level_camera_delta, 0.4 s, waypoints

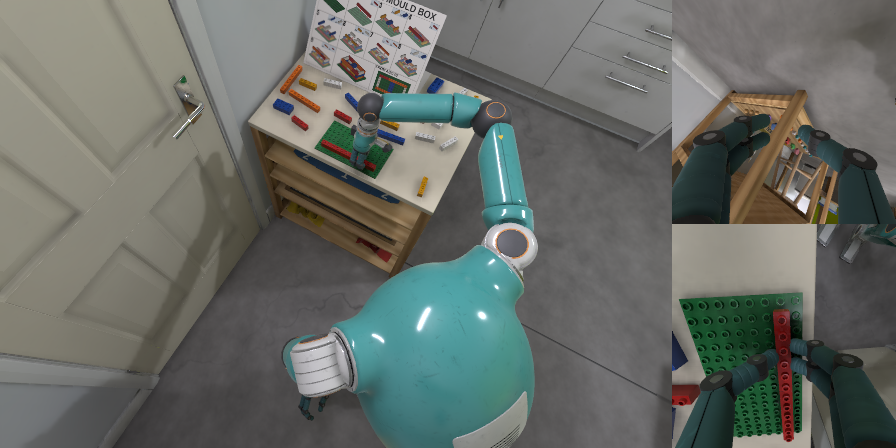R 100 1039 679, -3 100 -3, -50 -4 -86, 9, tips 0 -13 143, 12 12 145, -12 13 145. L -47 1594 -47, 5 66 -75, 79 43 44, 30, tips 0 24 146, 12 -23 147, -12 -23 147. Base. Camera 1828, 2 91 40, 100 -2 0

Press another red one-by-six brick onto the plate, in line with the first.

R500501500499500500503t500497500i500502500m500502500 L500500501500500500499t500500499i500500500m500500500 B500500500
